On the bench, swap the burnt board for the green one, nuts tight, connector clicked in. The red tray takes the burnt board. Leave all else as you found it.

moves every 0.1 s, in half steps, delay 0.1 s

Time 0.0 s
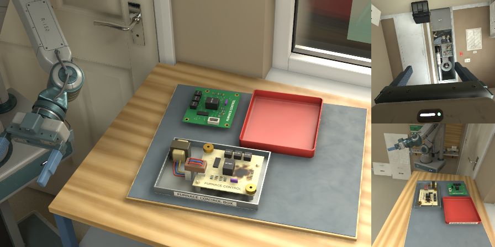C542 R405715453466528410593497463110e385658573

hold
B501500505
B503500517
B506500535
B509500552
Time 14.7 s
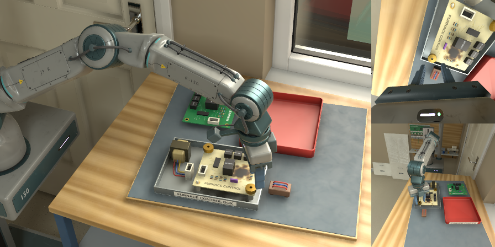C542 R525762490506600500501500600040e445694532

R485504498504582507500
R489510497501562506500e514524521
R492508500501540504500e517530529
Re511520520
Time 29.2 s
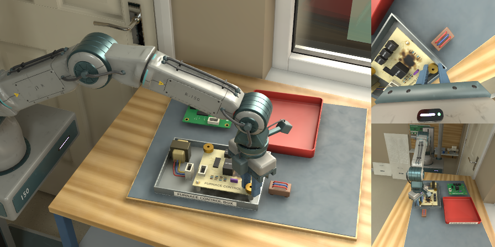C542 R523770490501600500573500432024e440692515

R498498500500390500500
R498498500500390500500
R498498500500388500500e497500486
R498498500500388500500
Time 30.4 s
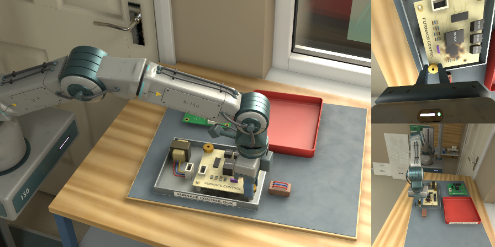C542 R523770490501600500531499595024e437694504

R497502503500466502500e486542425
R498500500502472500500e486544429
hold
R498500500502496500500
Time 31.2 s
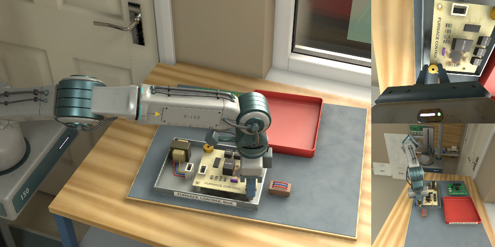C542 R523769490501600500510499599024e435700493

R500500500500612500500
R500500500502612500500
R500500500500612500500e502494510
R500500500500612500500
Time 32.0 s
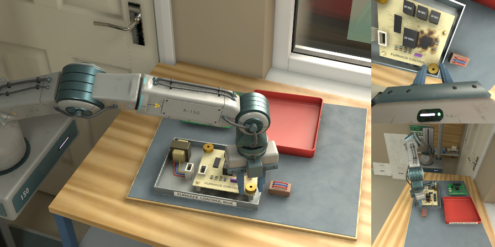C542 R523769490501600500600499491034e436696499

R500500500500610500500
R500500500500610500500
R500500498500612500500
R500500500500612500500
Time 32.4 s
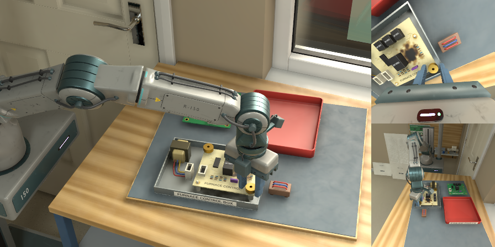C542 R523770490501600501564500424034e437694503

R498498500500612500500
R500498500500612500500
R500500498500612500500
R500502500500610500500
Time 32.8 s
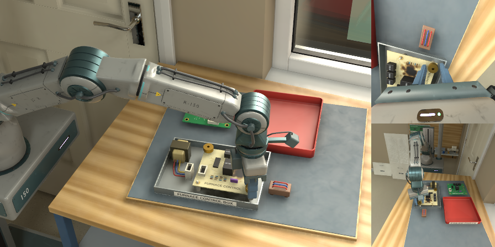C542 R523769490500600501491501400034e438693507

R500500500500610500500
R500500500500612500500
R500500500500612500500
R500500500500612500500e503498514
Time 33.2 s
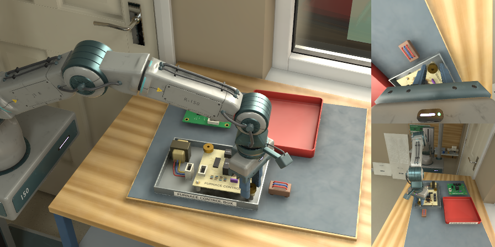C542 R523770489500600501423501436034e440693511

R500498500500612500500
R500500498500612500500
R500500500500612500500
R500500502500610500500
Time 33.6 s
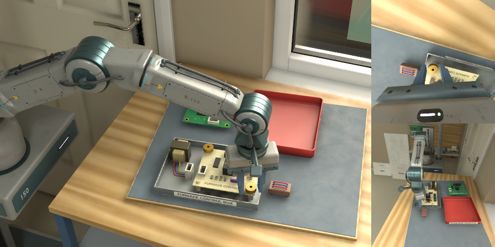C542 R523770489500600501400500510034e441692514

R500500500500610500500
R500500500500612500500
R500500500500612500500
R500500500500612500500
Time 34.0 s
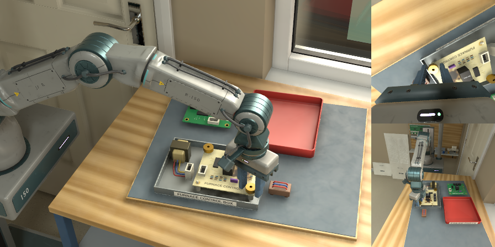C542 R523770489500600501437499577034e442693518

R500500498500612500500
R500500498498606500500
R500500500498580500500
R500500500500554500500
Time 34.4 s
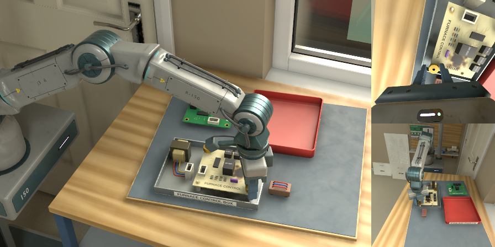C542 R523770489500600501507499600034e443694522

R498500500500538500500
R498502500500536500500e509508529
R498502500500534500500e522524556
R500500502500534500500e531544573
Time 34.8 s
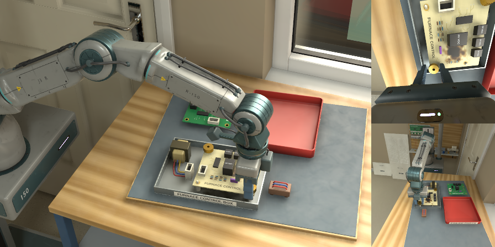C542 R523770489500600501536499593034e445696528

R502496501500524500500e524542556
R502496501
hold
R500500498500500500483
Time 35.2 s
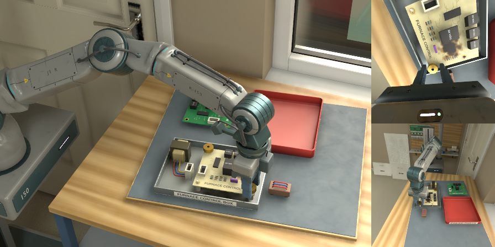C542 R523770489500600501548499588034e448701535

hold
hold
hold
hold
R500500500500468500500
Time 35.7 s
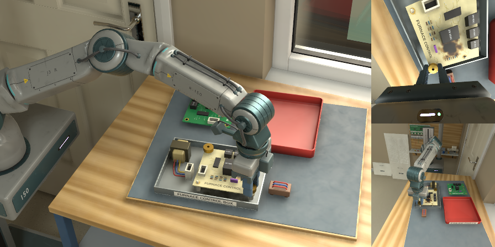C542 R523770489500600501548499588023e448701535

R500500500500426500500
R500500500500398500500
R500500500500390500500
R500500500500388500500
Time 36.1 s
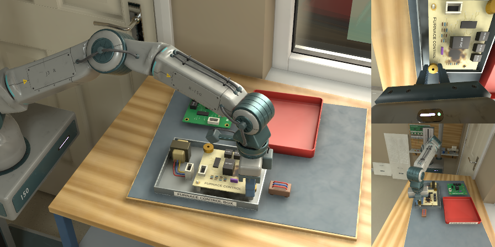C542 R523770489500600501498499600023e447699533

R500498500500388500500
R500498500500388500500
R498498500502388500500
R498498500502388500500e495492489
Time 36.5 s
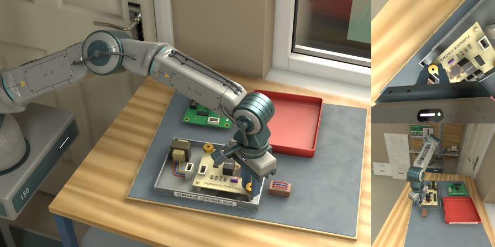C542 R523770489500600500428500569023e446696529

R498498500500388500500
R498498500500388500500
R498498500500388500500
R498496500500388500500
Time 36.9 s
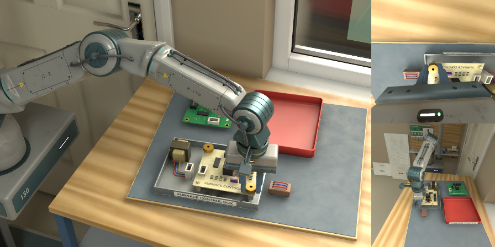C542 R523770489500600500400500507023e445695528

R498496500500390500500
R498496500500390502500
R498496500500388502500
R498496500500388500500
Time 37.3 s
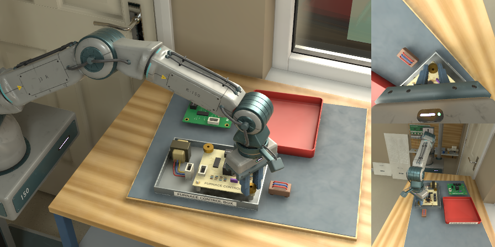C542 R523770489500600500431500427023e443693523

R498496500500388500500
R498496500500388500500
R498496500500388500500
R498496500500388500500
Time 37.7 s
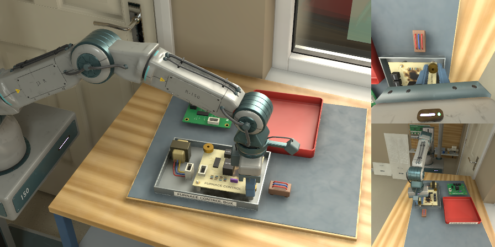C542 R523769490501600500503500400023e442692519

R498494500500388500500
R498494500500388500500
R498494500500388500500e497500488
R498494500500388500500
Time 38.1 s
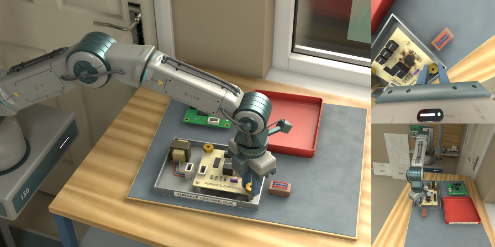C542 R523769490501600501573500432023e440692515

R498494500498390500500
R498494500500390500500
R498494500500388500500
R498494500500388500500
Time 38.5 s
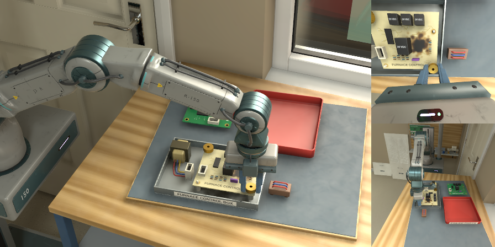C542 R523769490501600501600499503023e439692511

R498494500500388500500
R498494500500388500500
R500500500500390500500
R500502502500410500500
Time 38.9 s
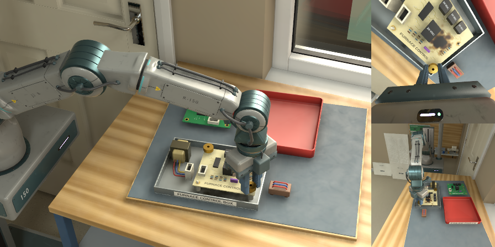C542 R523768490501600501568499574023e438692507

R500500502500438500500
R500500500500458500500
R498502500500466502500e496510476
R498504500500466502500e489524449
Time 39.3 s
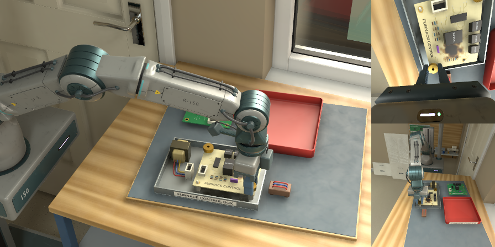C542 R523768490501600500530499595023e437693504

R499504502500466502500e486540427
R500500500502472500500e486546429
R500496500501484498500
hold
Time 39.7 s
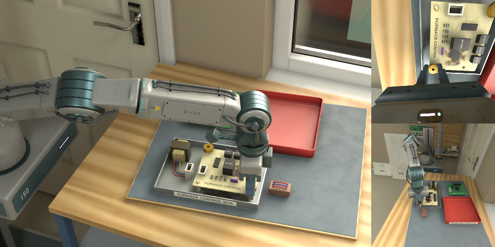C542 R523769490501600501509499600023e435700492

hold
R500500500
R500494500500502500500
R498482500500504500500
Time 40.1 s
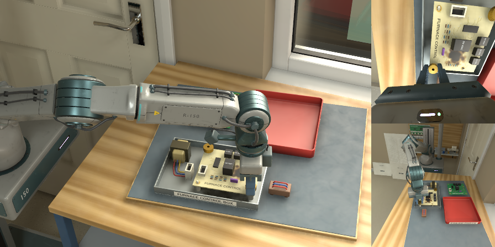C542 R523768490501600501508499600023e435700492

R489472505500518500500
R469474510500546500500
R452482516500574500500e459446492
R441492519500592500500
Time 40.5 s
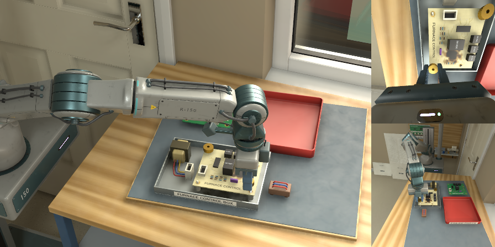C542 R520764491501600501523499597023e432695492

R437498522500598500500
R437498522500600502500
R437498522500600500500
R437500522500600500500
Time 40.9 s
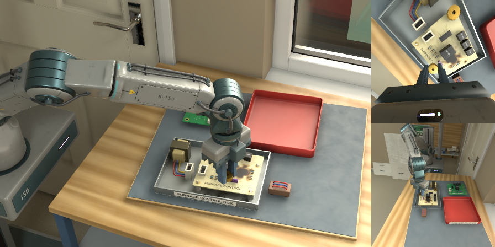C542 R506763496501600500584499555023e420679494

R436498524500600500500
R438498524502600500500
R438498524500600500500
R437498522500600502500
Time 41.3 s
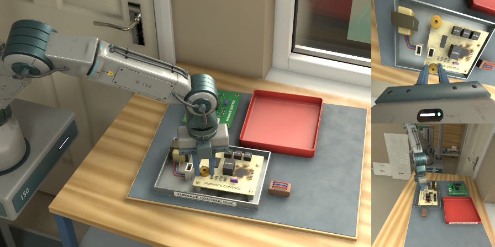C542 R493763500501600500599499487023e412667502

R438498524500600502500
R437500522500600500500
R437500522500600500500
R438498524500600500500
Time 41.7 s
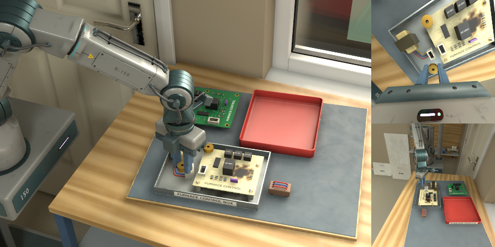C542 R480763504500600500567499426023e404659512

R438500524500600500500
R438504524500598500500
R441514521500592500500
R454534515500574500500
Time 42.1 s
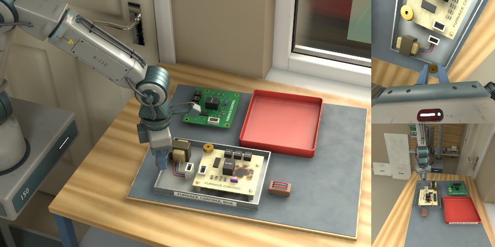C542 R468764509500600500503500400023e396653520

R469550510500550500500
R486552503500524502500
R496544501
R500532500
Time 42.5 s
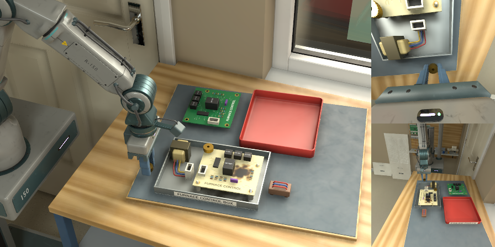C542 R462773511499600500473500404023e400655520

R500522500
hold
R500504500
hold
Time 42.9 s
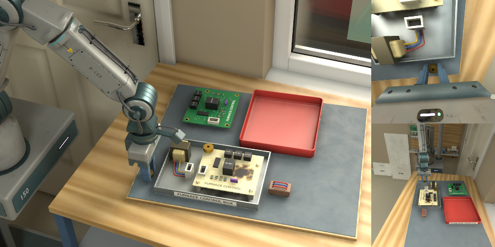C542 R462777511500600500473500404023e401655520

hold
R500500500
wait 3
R500500500500500500516
hold
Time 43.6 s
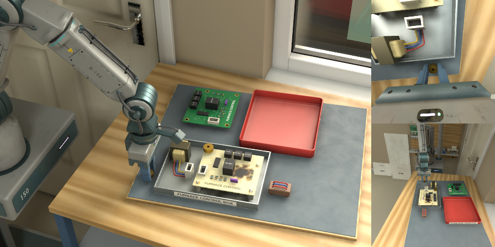C542 R462777511499600500473500404023e401655520

hold
hold
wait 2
R500486500
R502472500500502500500
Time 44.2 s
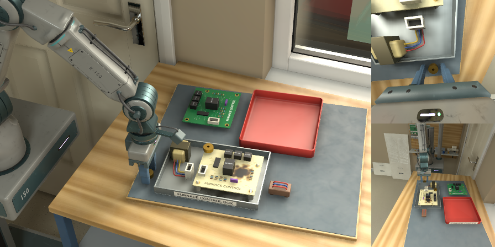C542 R462776511499600500473500404039e401655520

R507450502500516498500
R514440505500538500500
R525446510500566500500
R536464514500586500500
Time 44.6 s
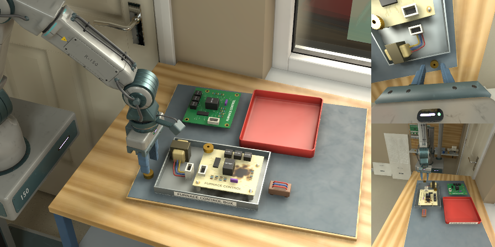C542 R465765512500600500450500413039e397653524

R543478514500598500500
R543486514500602500500
R540494513500602498500
R540498513500602498500
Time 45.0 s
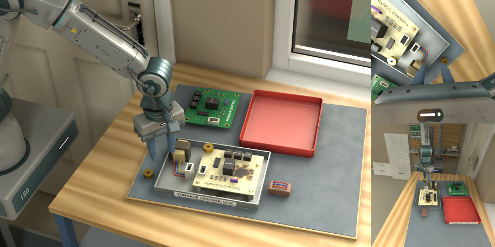C542 R473762515500600500406500466039e402654527

R541498515500600500500
R541498515500600500500
R541500515500602500500
R541500515500602498500
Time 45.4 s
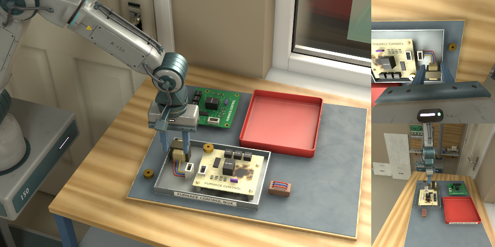C542 R482762518500600501407499536039e408657531

R541500515500602498500
R541500515500602498500
R541500515500602500500
R541500515500602500500
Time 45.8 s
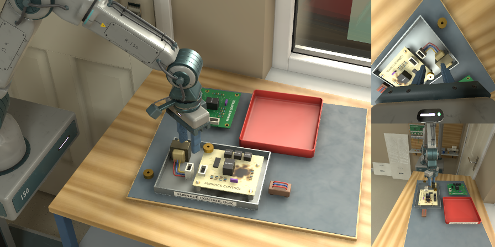C542 R490762521500600501454499589039e414661537

R541500515500600500500
R538502513500598500500e532524537
R532510511500580500500e535532566
R523514509500556500500e534540588
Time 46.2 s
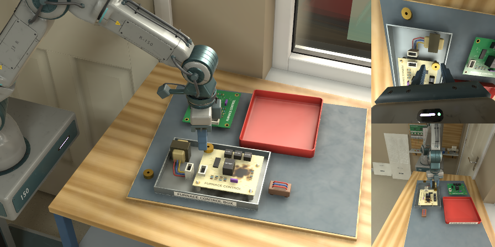C542 R498763523500600501518499598039e421666546

R512508507500528498500e521530569
R504502501500510498500
hold
hold
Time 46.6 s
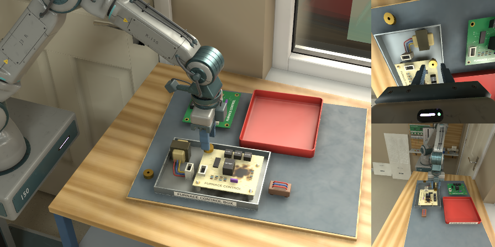C542 R499764524501600501531499595039e424670554

hold
hold
hold
hold
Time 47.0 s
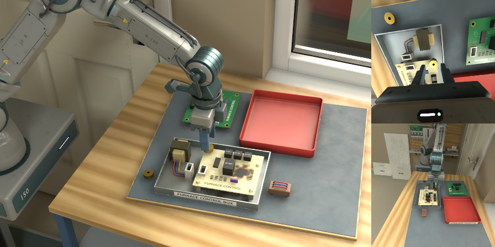C542 R499764524501600501531499595039e424670554

R500512500e507508511
R498526500e514516521
R499534502e516518523
R499530502e513516517
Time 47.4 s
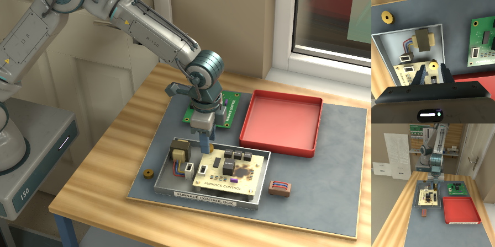C542 R499768524501600501531499595039e426673557

hold
R500506500
hold
R500500498500500500479
hold
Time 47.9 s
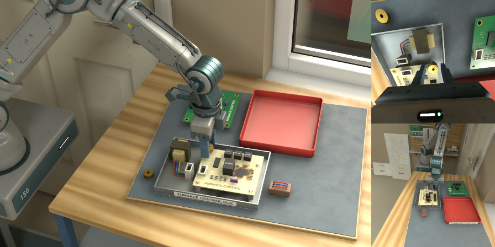C542 R499770524501600501531499595039e427674558

hold
hold
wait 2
R500500498498456500500
R500500498498412500500
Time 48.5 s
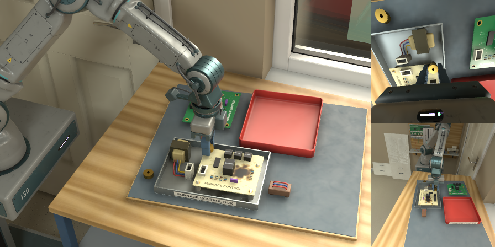C542 R499770524501600501529499596024e427673558

R500500498500390500500
R500500498500390500500
R500500498500388500500
R500500498500388500500
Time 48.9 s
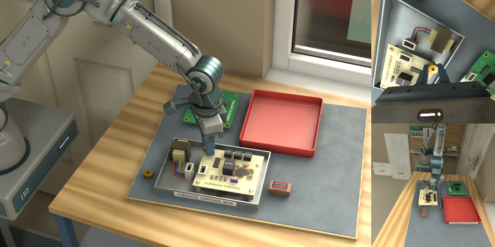C542 R499770524501600501455500589024e426671551

R500500498500388500500
R498500499500388500500
R498500499500388500500
R498500499500390500500
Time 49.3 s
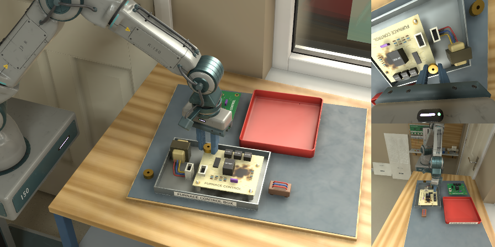C542 R499770524500600501408500540024e425669546

R498500499500390500500
R498500499498388500500
R498500499498388500500
R498502499500388500500
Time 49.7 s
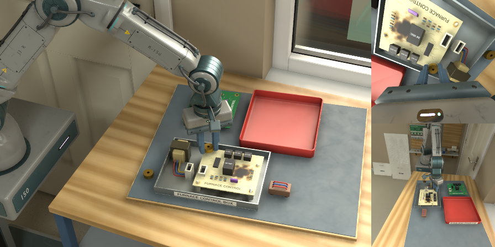C542 R499770525501600500411501454024e424668538

R497502497500388502500
R497502497500388502500
R497502497499390502500
R497502497499390502500
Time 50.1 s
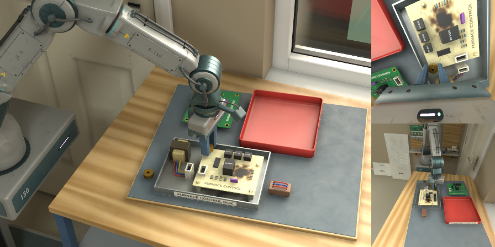C542 R499770525501600500470501405024e423667531

R497502497499388502500
R497502497498388500500
R497502497498388500500
R497502497498388500500
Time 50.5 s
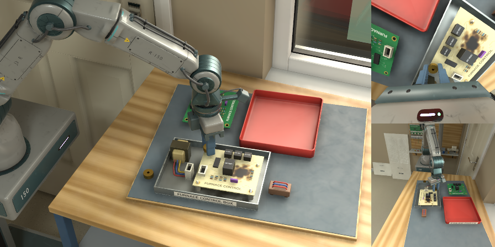C542 R499770525501600500546500411024e422668525

R497502497499388502500
R497502495499390502500
R497502495498390500500
R497502495500388500500
